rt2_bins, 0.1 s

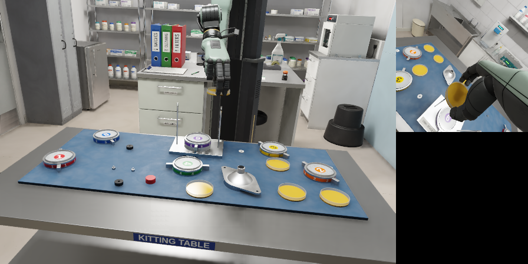R 434 233 256, 0 1 -100, 72 69 1, 75, tips 20 9 148, 31 103 150, 8 103 150, -14 49 72. Base. Camera 1317 778 510, -75 -53 -38, -59 81 4

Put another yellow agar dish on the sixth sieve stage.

0 134 116 119 128 129 117 122 128 128 128 128 128 128 128 128 128 128 128 128 128 128 128
